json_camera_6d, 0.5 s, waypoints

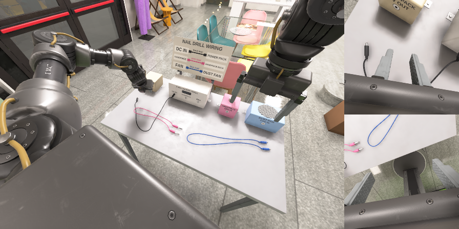R 231 -21 375, 0 64 77, 81 44 -37, 110. L -156 -154 849, 8 18 98, 99 12 -11, 33. Camera 1476, 0 -64 -77
{"right": {"position": [0.231, -0.021, 0.375], "rotation": [0.581, -0.623, 0.524, 0.814, 0.445, -0.373], "gripper": 0.110}, "left": {"position": [-0.156, -0.154, 0.849], "rotation": [0.139, -0.975, 0.171, 0.987, 0.122, -0.105], "gripper": 0.033}}

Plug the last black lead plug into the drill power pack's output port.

{"right": {"position": [0.231, -0.021, 0.375], "rotation": [0.571, -0.629, 0.528, 0.821, 0.437, -0.367], "gripper": 0.110}, "left": {"position": [-0.242, -0.135, 0.886], "rotation": [-0.015, -0.984, 0.179, 1.000, -0.012, 0.016], "gripper": 0.033}}
